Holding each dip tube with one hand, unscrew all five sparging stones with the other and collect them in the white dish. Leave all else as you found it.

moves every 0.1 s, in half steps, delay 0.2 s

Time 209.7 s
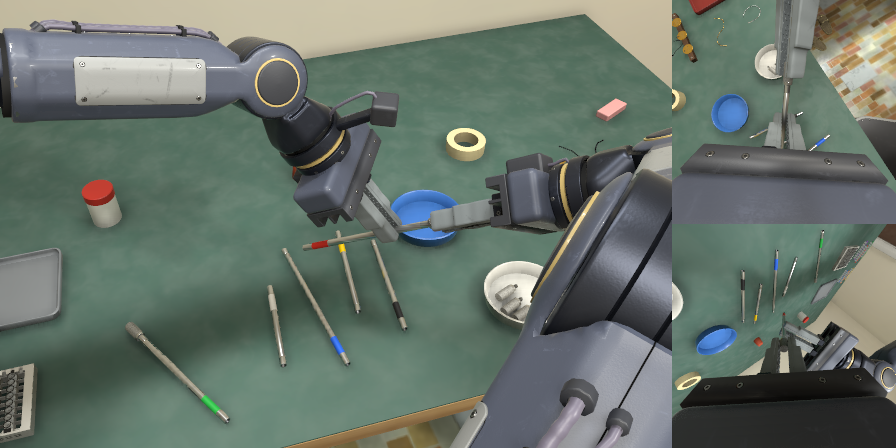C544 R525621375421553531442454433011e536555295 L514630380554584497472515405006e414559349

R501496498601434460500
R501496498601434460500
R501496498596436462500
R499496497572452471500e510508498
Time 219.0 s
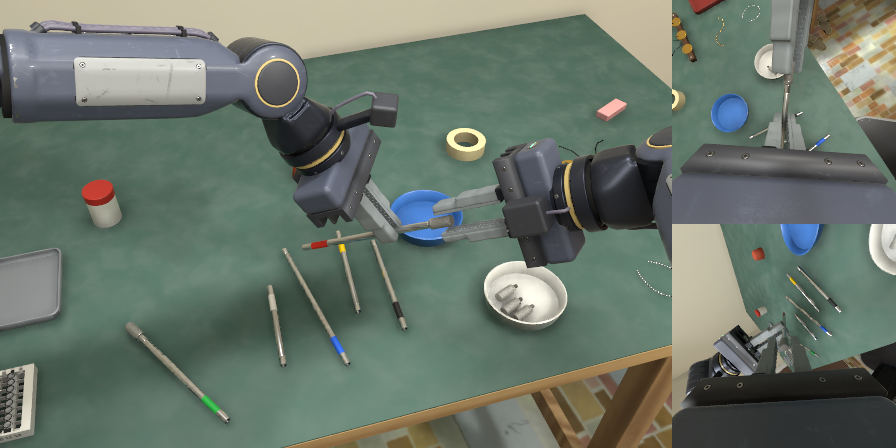C544 R526621375421553532534580451019e553566284 L514630380554584497472515405006e413559349

R496498498460528515500
R498498499425552530500
R496498498406562539500
R496500498401566539500
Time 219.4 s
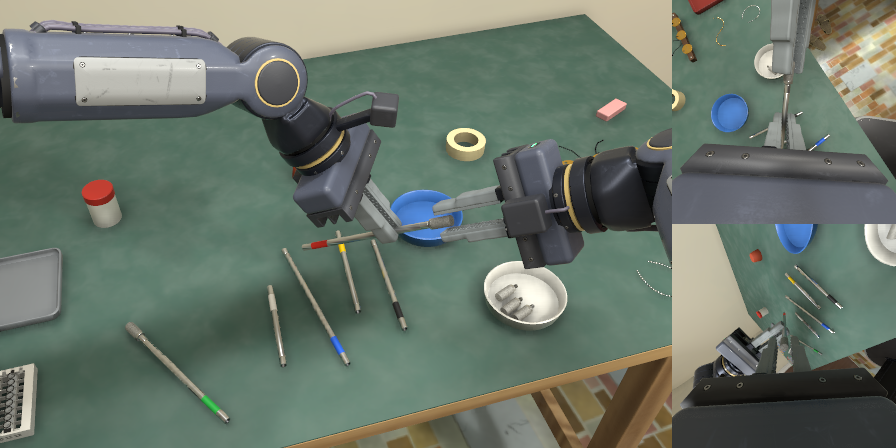C544 R526621375422553532521571433019e551564284 L514630380554584497472515405006e413559349

R496498498399566540500
R496498498400568541500e478486519
R498500499401568539500
R498498499399568538500
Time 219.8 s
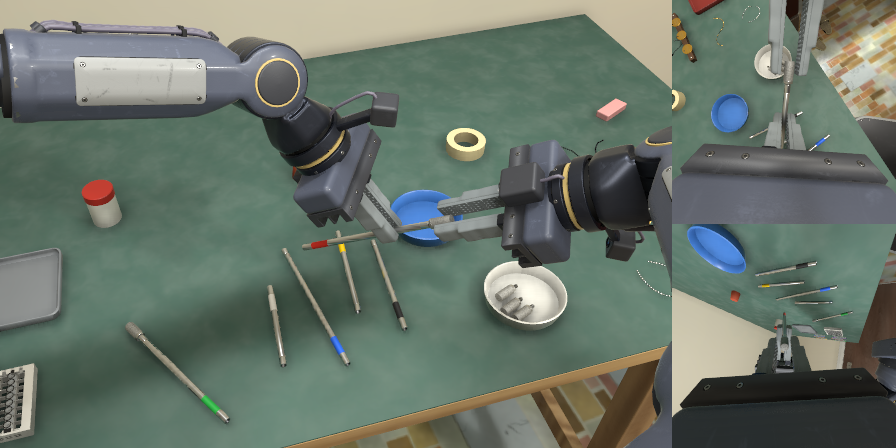C544 R525621375421553532469510406019e548561287 L514630380554584497472515405006e413559349

R496498498401566539500
R496498498400566541500
R499500497403566540500
R498500499400568541500
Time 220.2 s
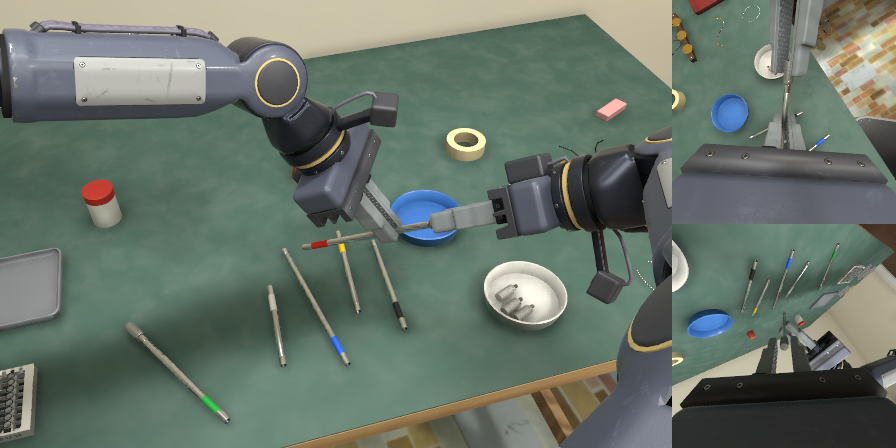C544 R525621375422553532438440449019e544558289 L514630380554584497472515405006e413559349

R496498498400568541500
R496498498399568540500
R499498497399568540500
R498498499400566541500
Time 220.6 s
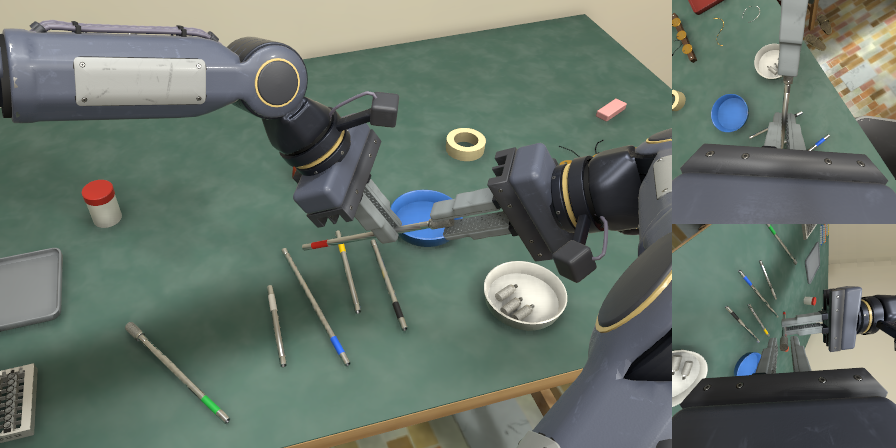C544 R525621375421553532456416530019e541557291 L514630380554584497472515405006e413559349

R496500498400568541500
R496500498403566540500
R497498497401568539500e479496517
R499498497401568539500
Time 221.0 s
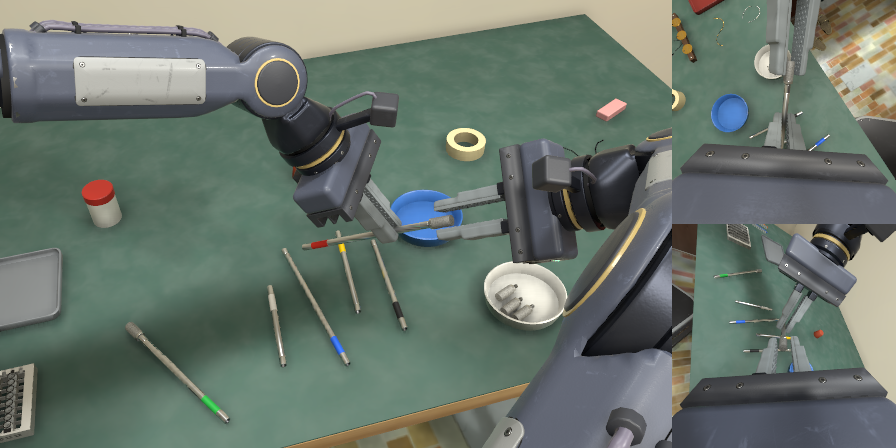C544 R525621375421553532506456589019e538556294 L514630380554584497472515405006e413559349

R496498498401566539500
R498500499398568542500
R498500499400568541500
R498498499403566540500
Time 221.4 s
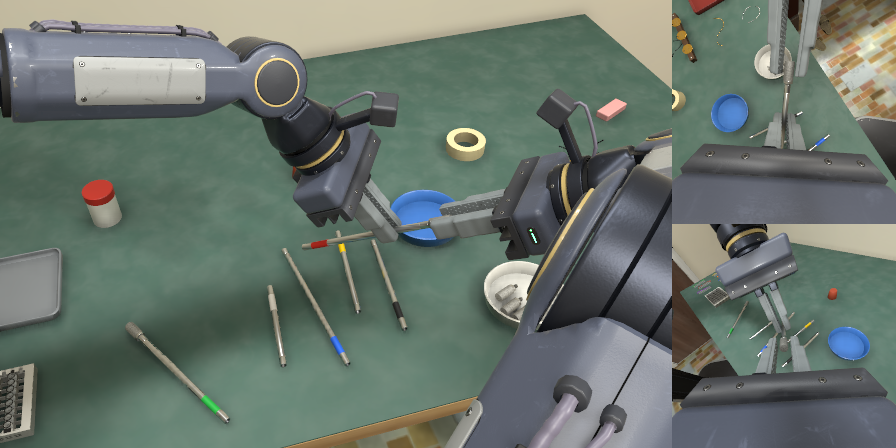C544 R525621375421553532552529580019e534555296 L514630380554584497472515405006e413559349

R496496498401566539500
R498498499399568540500
R498500499401568539500
R497500497407562537481
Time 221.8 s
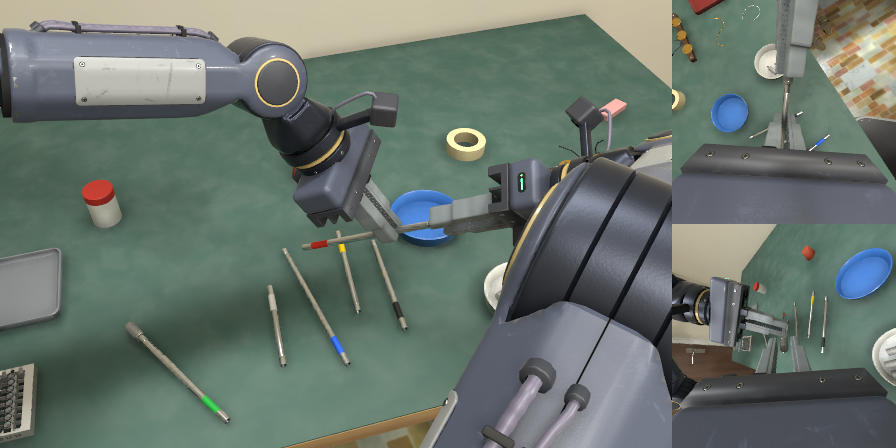C544 R525621375421553532558580511019e531555298 L514630380554584497472515405006e413559349

R497498497441540524500
R498498499476516509500
R498498499
hold
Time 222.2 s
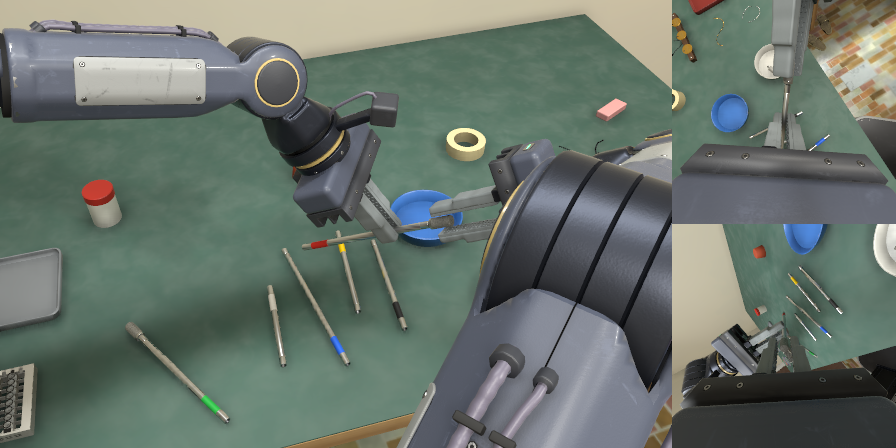C544 R525621375421553532533580450018e530555299 L514630380554584497472515405006e413559349

hold
hold
hold
R498498499541474483500e501504503
R499498497580446468500
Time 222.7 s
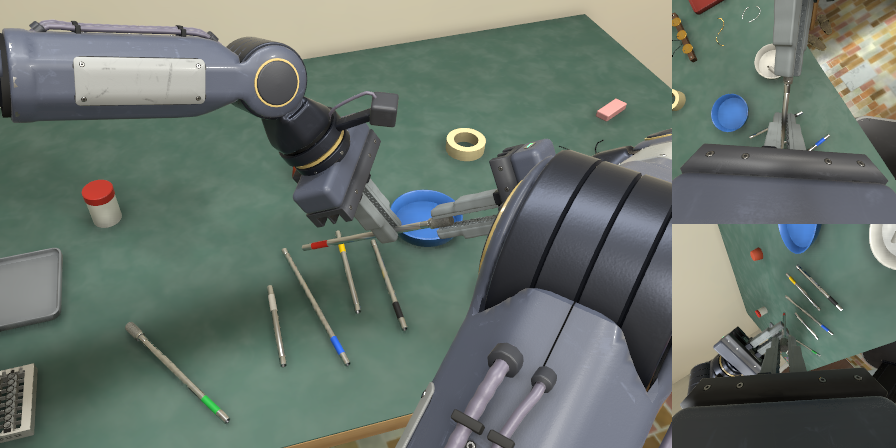C544 R525621375421553532533579449011e530555299 L514630380554584497472515405006e413559349

R499498497599434461500
R499498497599434461500
R499498497599434461500
R498498499600432459500
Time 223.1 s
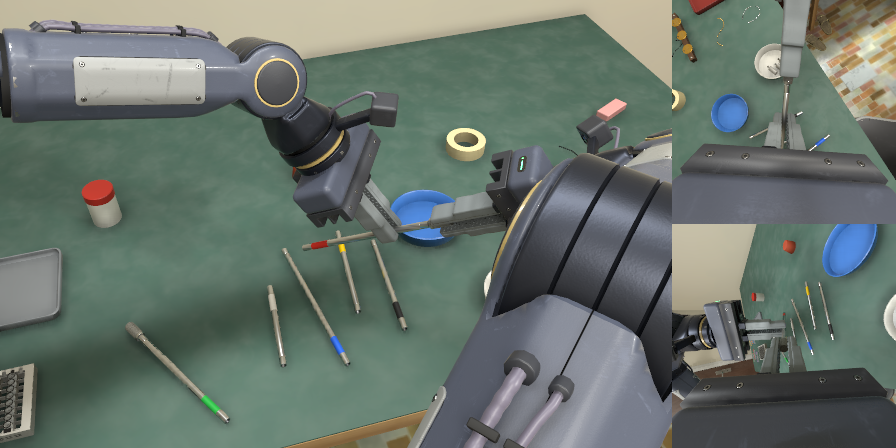C544 R525621375421553532560577520011e532555298 L514630380554584497472515405006e413559349

R499498497600434459500
R499498497600434459500e511504496
R499498497599434461500
R500498500599434461500
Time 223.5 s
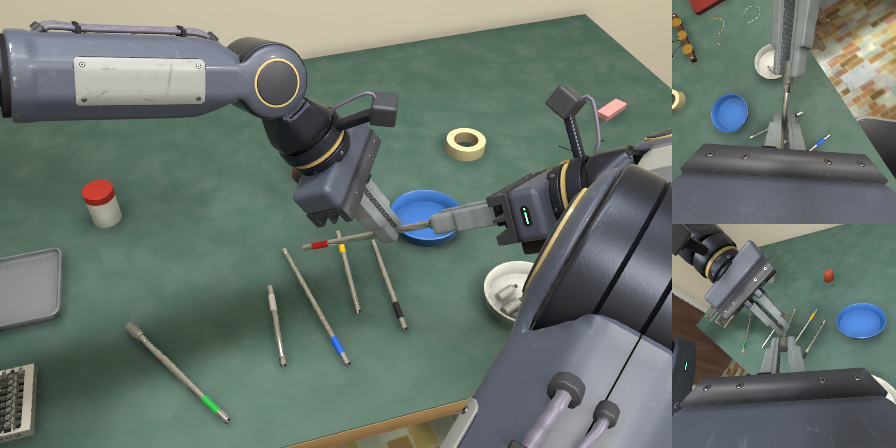C544 R525621375422553532548520585011e535555295 L514630380554584497472515405006e413559349

R500498500601432460500
R501498498600434459500
R499498497601432460500
R499496497599434461500
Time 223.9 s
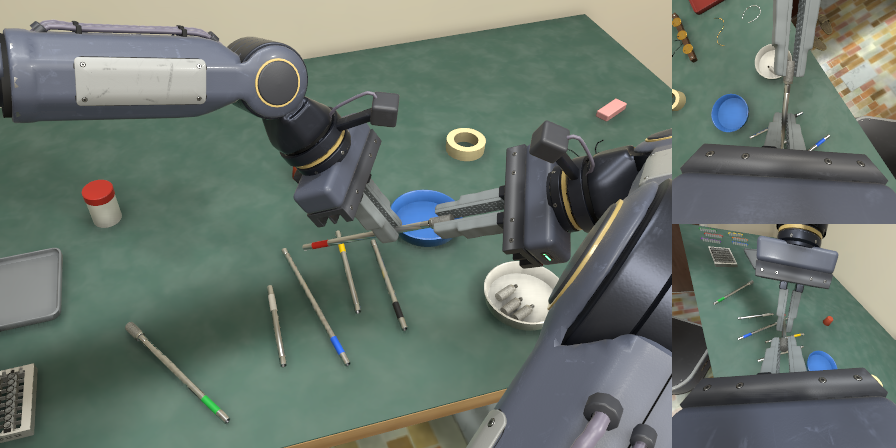C544 R525621375421553532493441581011e538556293 L514630380554584497472515405006e414559349

R501498498601432460500
R501496498601434460500
R501498498599434461500e511510494
R499496497600434459500
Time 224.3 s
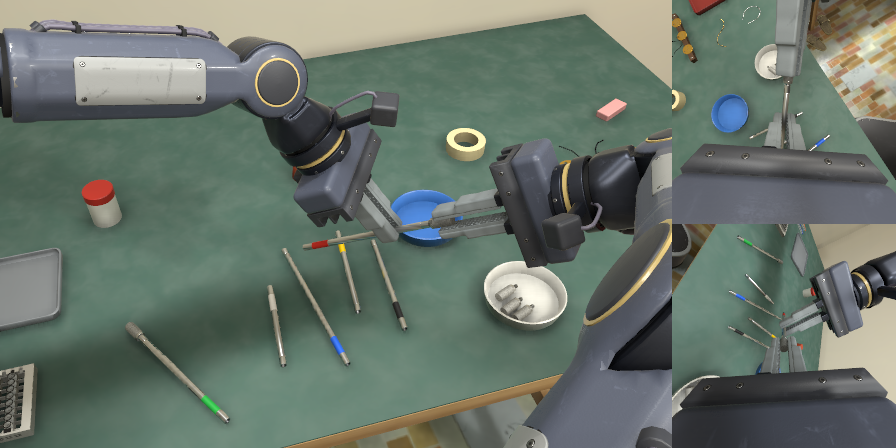C544 R525621375421553531452415521011e542557291 L514630380554584497472515405006e414559349

R498498499601434460500
R499496497600434459500
R501498498601434460500
R501496498599434461500
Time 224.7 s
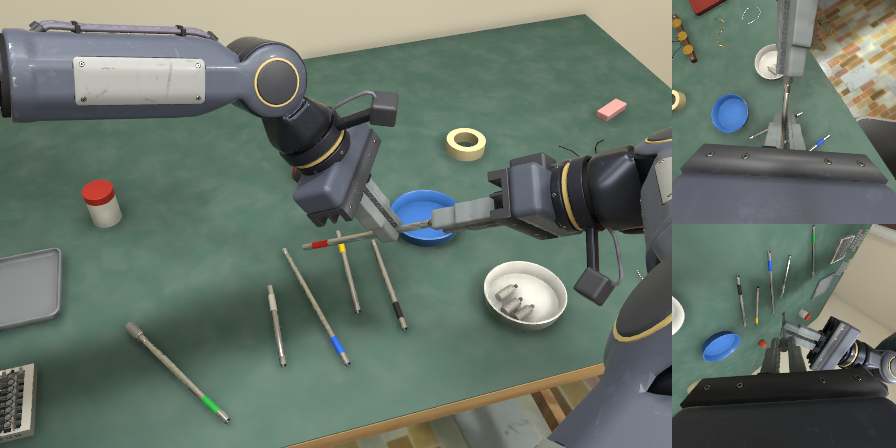C544 R525621375421553532440447440011e545559289 L514630380554584497472515405006e413559349

R501498498600432459500
R501496498599434461500
R501496498599434461500
R501496498599434461500
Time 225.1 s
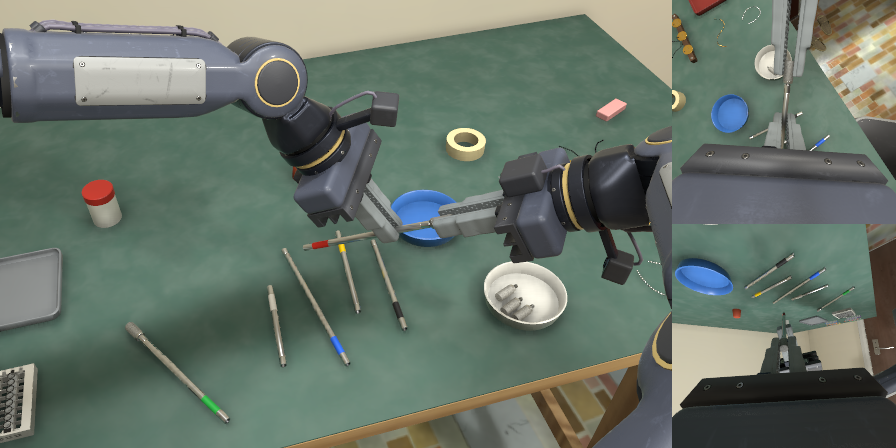C544 R525621375421553531475518405011e548562286 L514630380555584497472515405006e413559349

R501496498601434460500
R501496498593438463500
R501496498562460475500
R501496498526484490500
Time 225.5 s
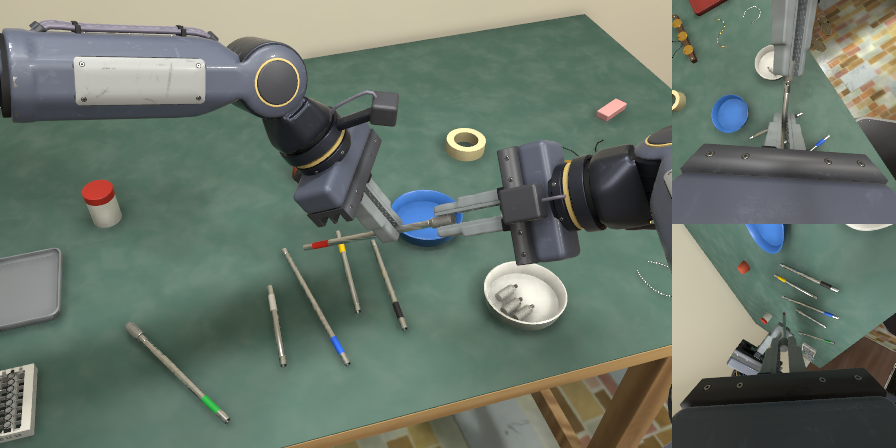C544 R525621375421553531527575440011e552565284 L514630380555584497472515405006e413559349

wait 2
R501498498500502500510
R501496498500502500508
R501496498
hold
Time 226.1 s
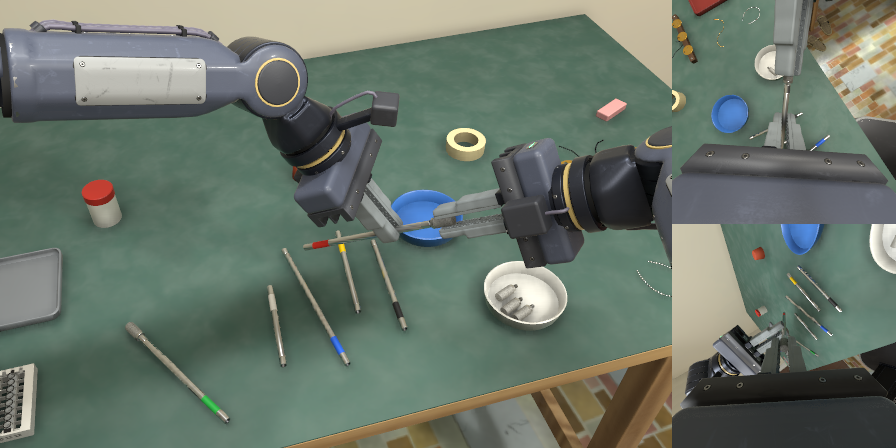C544 R525621375421553532534580451011e553566283 L514630380555584497472515405006e413559349

R496498498492504503500
R496500498459526517500
R496500498424550532500
R496498498404564538500
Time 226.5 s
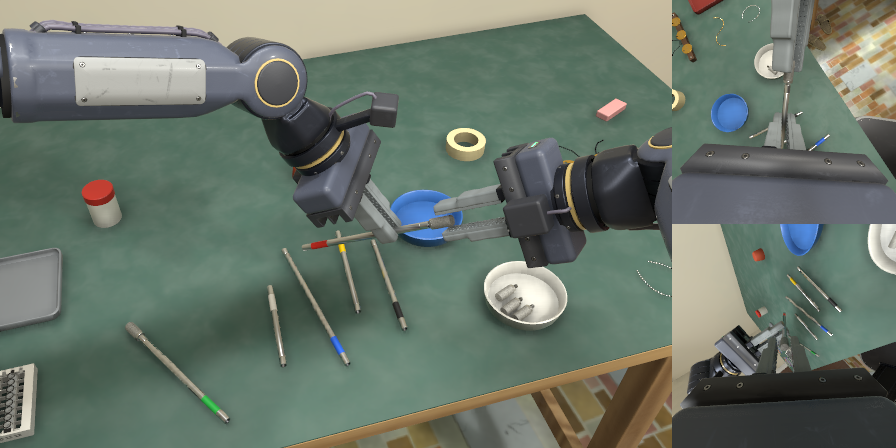C544 R526621375421553532532579447019e552565284 L514630380554584497472515405006e413559349

R496498498399568538500e477480518
R496498498401566539500
R496498498400566541500
R498498499401568539500
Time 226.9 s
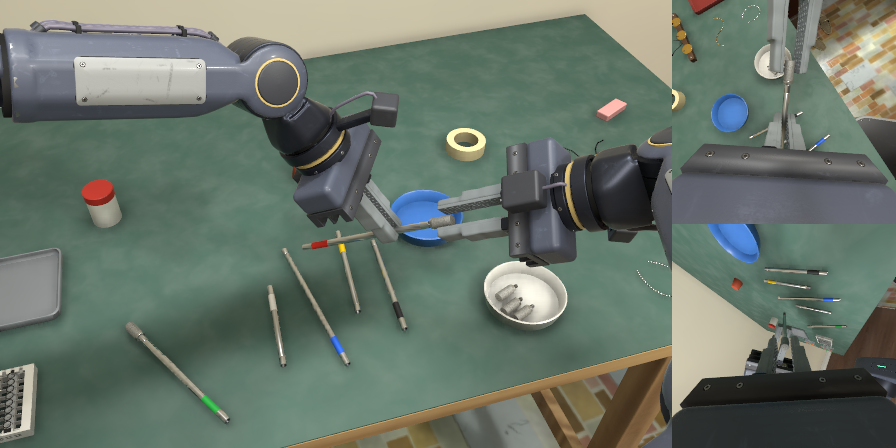C544 R526621375421553532474519405019e548561286 L514630380554584497472515405006e413559349

R496498498399568540500
R497498497400568541500
R496500498400566541500
R498500499399568540500
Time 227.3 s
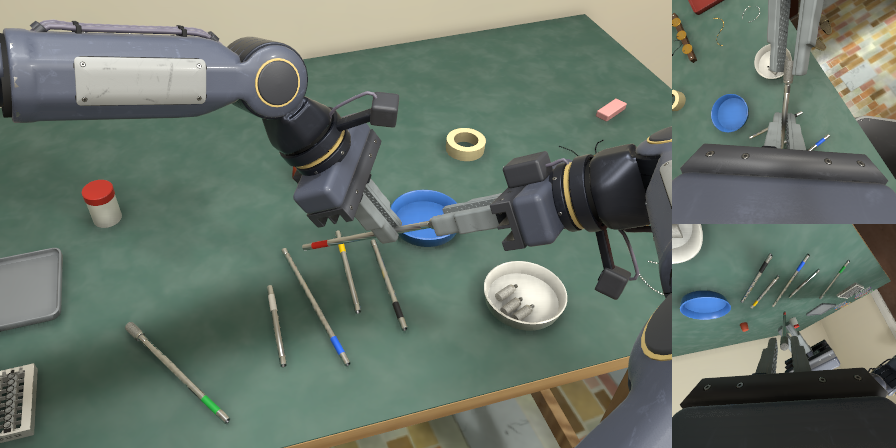C544 R526621375421553532442455432019e545559288 L514630380554584497472515405006e413559349

R498500499401566539500
R497498497401566539500
R497498497403566540500
R496498498401566539500
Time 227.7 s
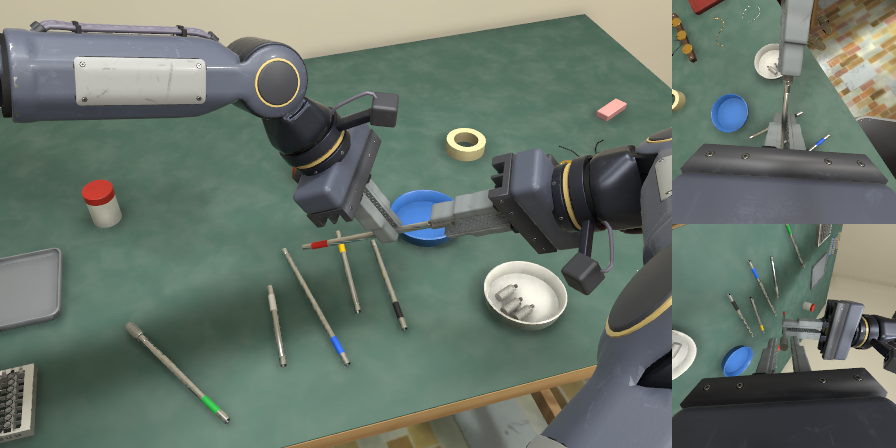C544 R526621375422553532447416511019e542557291 L514630380554584497472515405006e413559349

R498498499400568541500e478498519
R498498499401566539500
R496500498401566539500
R498500499401566539500
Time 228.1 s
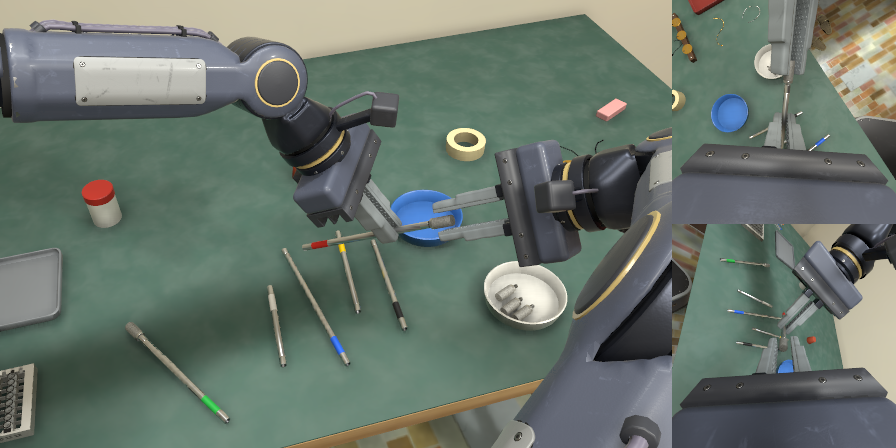C544 R526621375421553532493441580019e538556294 L514630380554584497472515405006e413559349

R496498498400568541500
R498498499403568540500
R496498498401568539500
R496498498401566539500
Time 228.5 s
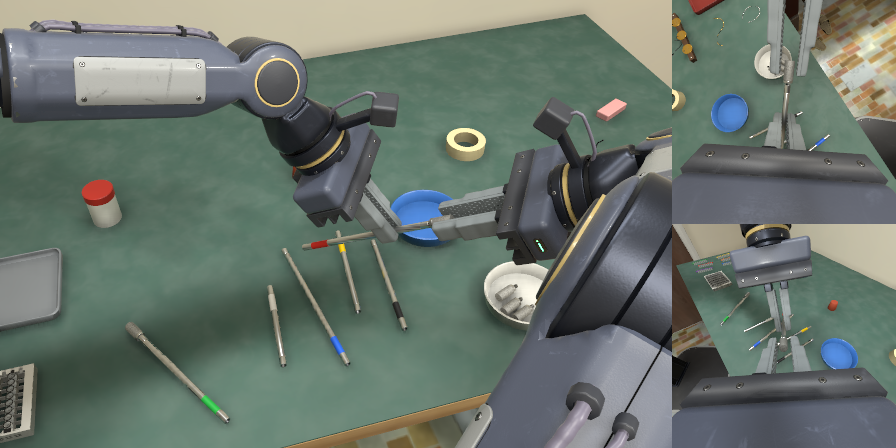C544 R525621375421553532543511590019e535555296 L514630380554584497472515405006e413559349

R498498499401566539500
R499500497400568541500
R499498497400568541500
R499498497401566539500e483504514
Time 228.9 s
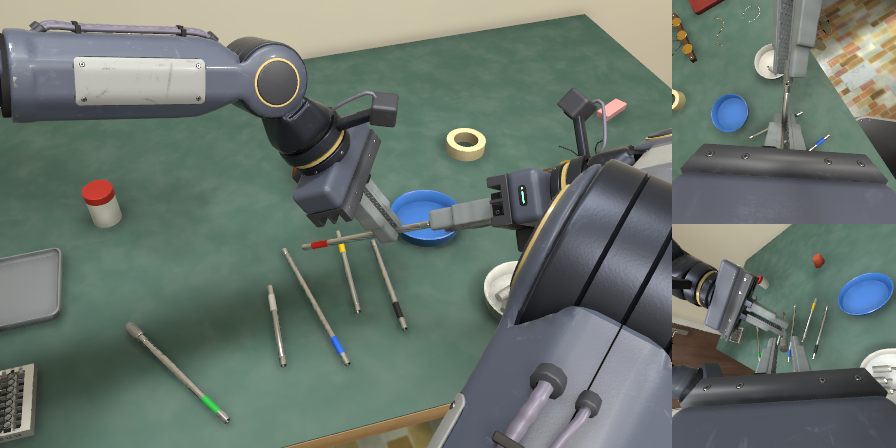C544 R525621375421553532561572531019e532555297 L514630380554584497472515405006e413559349

R496498498407562537481
R496500500441540524500
R498500499476518509500
hold
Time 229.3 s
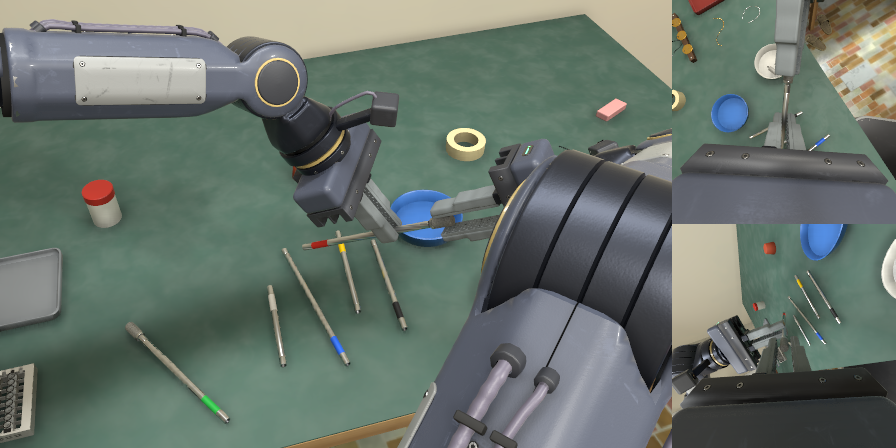C544 R525621375421553532536581454019e529555299 L514630380554584497472515405006e413559349

R499498497500500500500
hold
hold
hold
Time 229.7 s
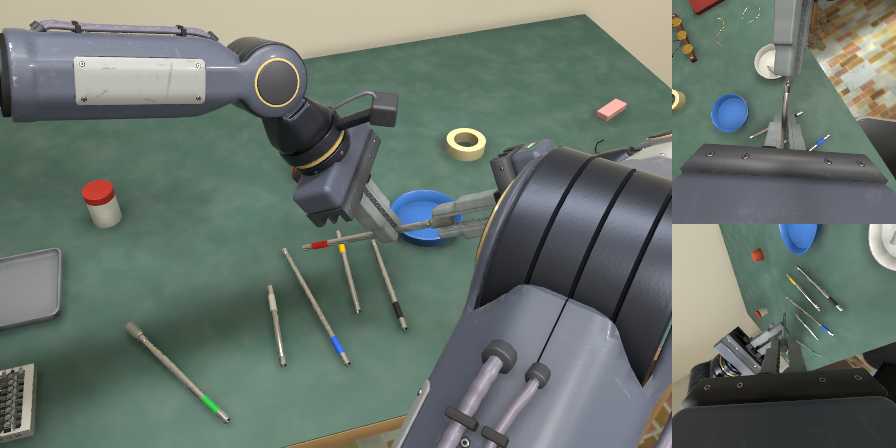C544 R525621375421553532533580449011e529555299 L514630380554584497472515405006e414559349

R498498499539474482500
R499496497578446467500
R499498497600432459500
R499498497601432460500
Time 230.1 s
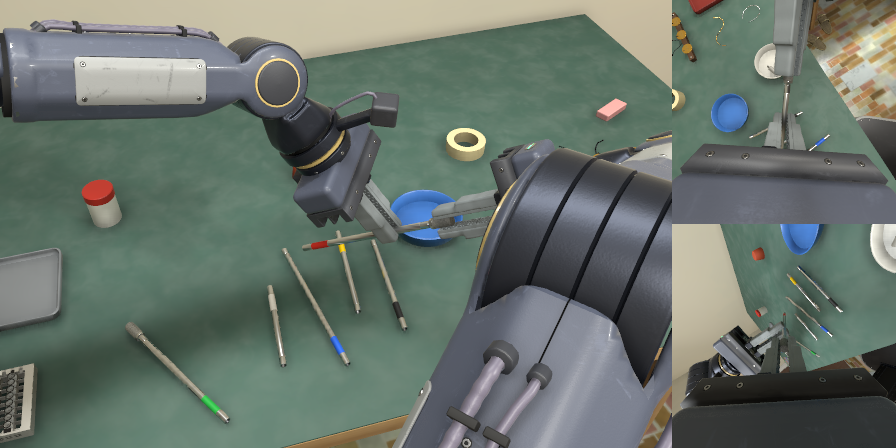C544 R525621375422553532544584467011e530555299 L514630380554584497472515405006e413559349

R499498497601432462500
R499498497601432460500e511506496
R499498497600432459500
R499498497600434459500
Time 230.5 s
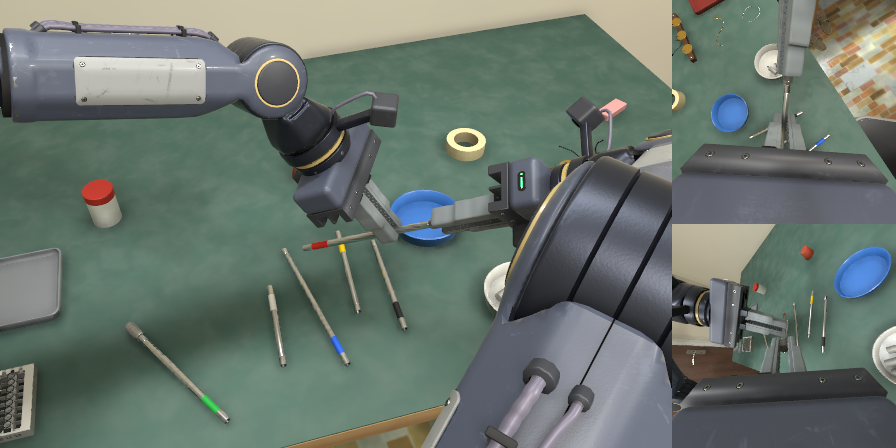C544 R525621375421553532561561550011e533555297 L514630380554584497472515405006e414559349

R499498497600434459500
R501498498599434461500
R501498498600432459500
R501498498600432459500
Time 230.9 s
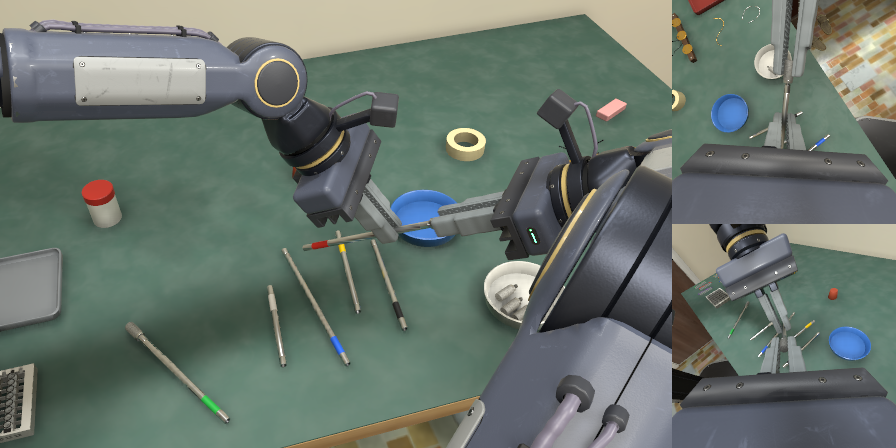C544 R525621375421553532533492594011e536555295 L514630380554584497472515405006e413559349

R501498498602432458500
R501498498601434460500
R501498498601434460500
R501496498600434459500
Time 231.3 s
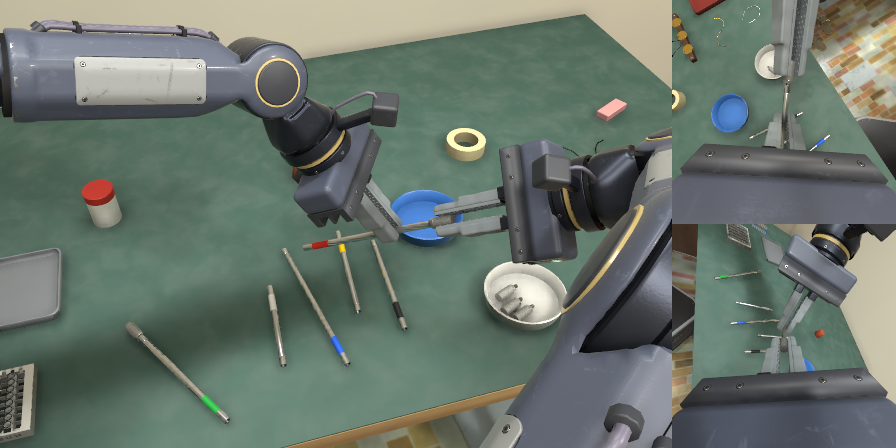C544 R525621375421553531479429567011e540556292 L514630380554584497472515405006e414559349

R500496500602432458500e511510494
R500496500599434461500
R501498498601434460500
R501496498601434460500
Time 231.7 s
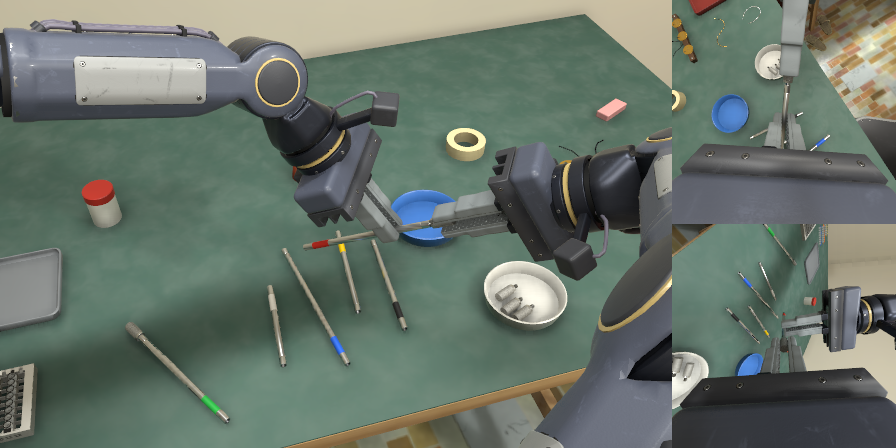C544 R525621375421553531442420490011e543558290 L514630380554584497472515405006e413559349

R501496498601432460500
R501496498600434459500
R501498498601434460500
R499496497601434460500
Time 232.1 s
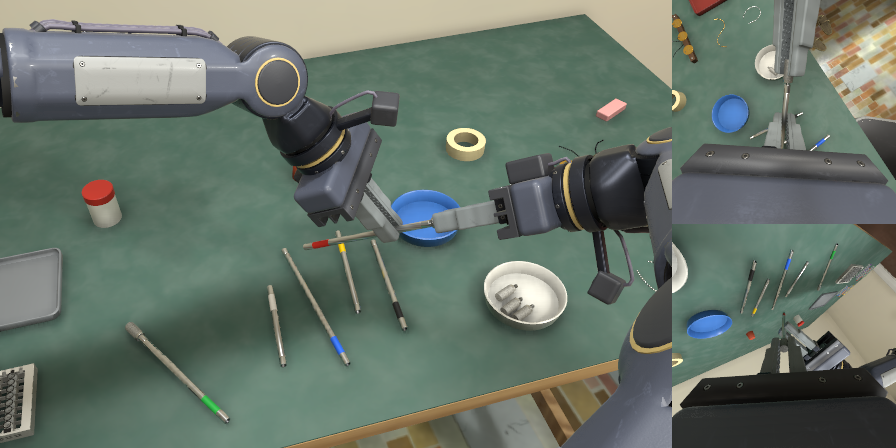C544 R526621375421553531448471419011e547560288 L514630380555584497472515405006e413559349

R501496498599434461500
R501496498601432460500e514518493
R501496498601432460500
R501496498591438464500
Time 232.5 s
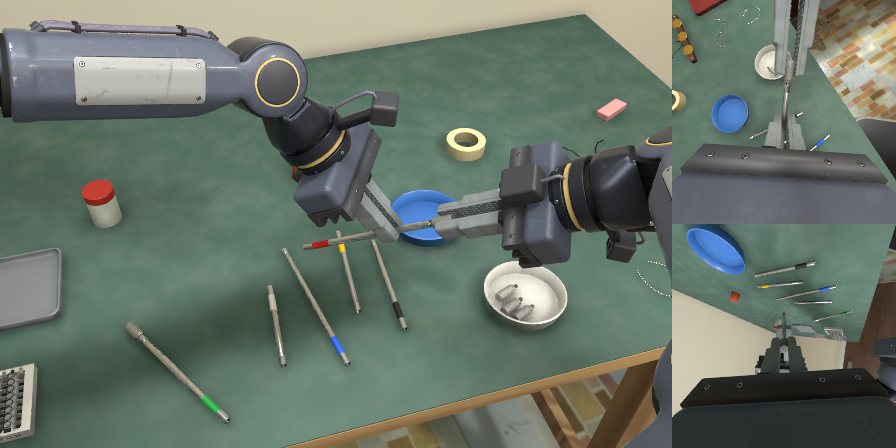C544 R526621375421553532495545411011e550563285 L514630380555584497472515405006e413559349

R501496498562460475500
R499496497524486491500
R499496497505498498500
hold
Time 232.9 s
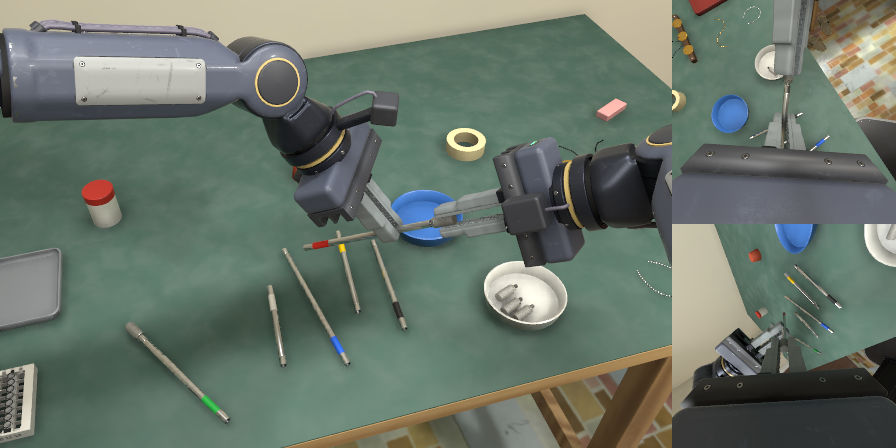C544 R526621375422553532534580450011e552565284 L514630380555584497472515405006e413559349

hold
R501496498499500502510
R501496498499500502508
hold
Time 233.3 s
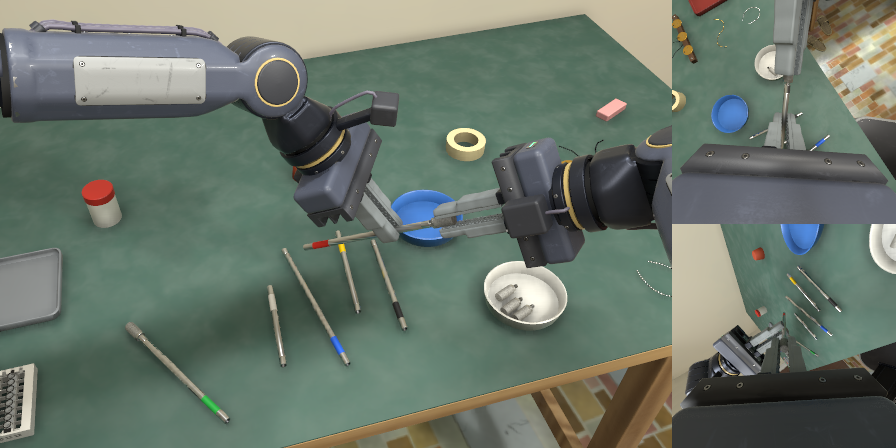C544 R526621375422553532534580451011e552565284 L514630380555584497472515405006e413559349

R499496497
R497498497492506503500
R496500498460528515500
R496500498425550530500
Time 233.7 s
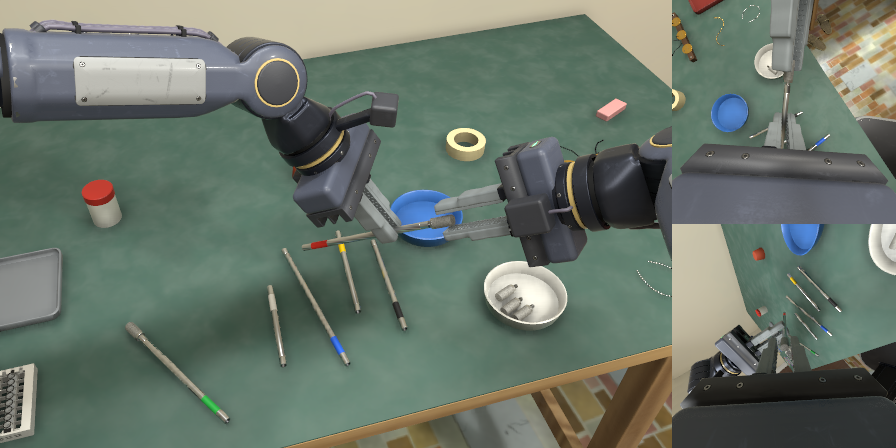C544 R526620375421553532534580451019e552565284 L514630380554584497472515405006e413559349

R495498498406562539500
R496498498401566539500
R496498498401566539500
R498498499401566539500
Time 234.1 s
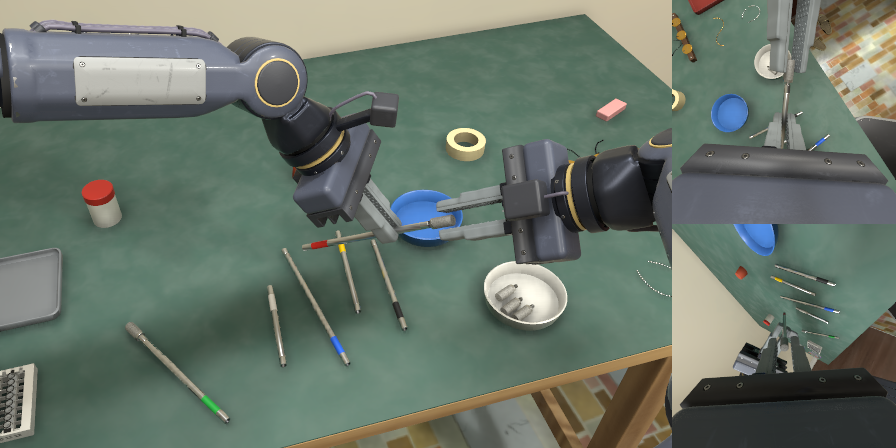C544 R526621375421553532487536408019e550562286 L514630380554584497472515405006e413559349

R498498499401566539500
R498498499401568539500
R496498498401566539500
R496498498400566541500
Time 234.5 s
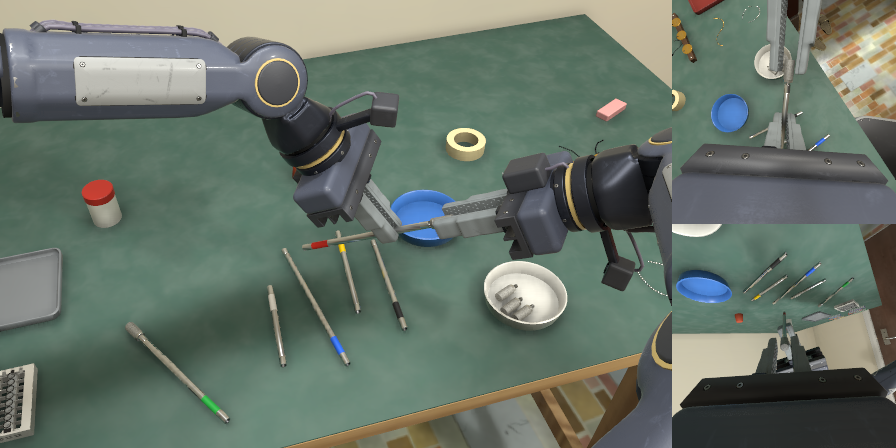C544 R526621375421553532448472419019e546560288 L514630380554584497472515405006e413559349

R496500498400568541500
R499500497401568539500e478492519
R496498498401566539500
R496498498401566539500
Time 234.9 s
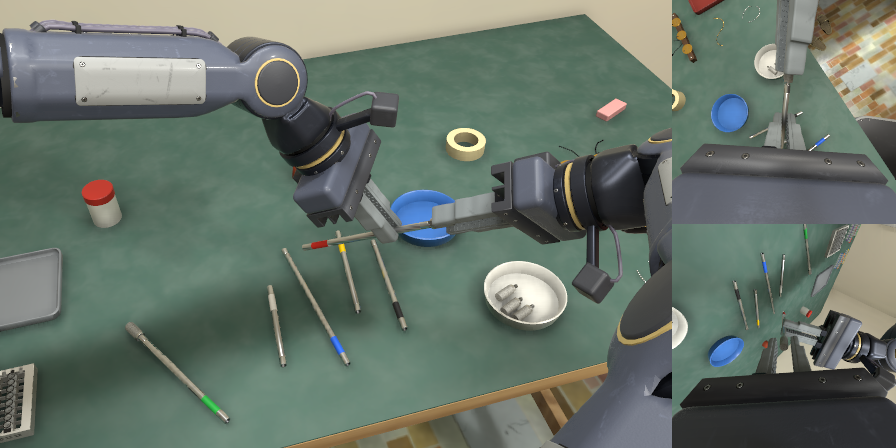C544 R526621375421553532441420489019e542557290 L514630380554584497472515405006e413559349

R498498499403566540500
R498498499400568541500
R496500498400568541500
R496500498401566539500
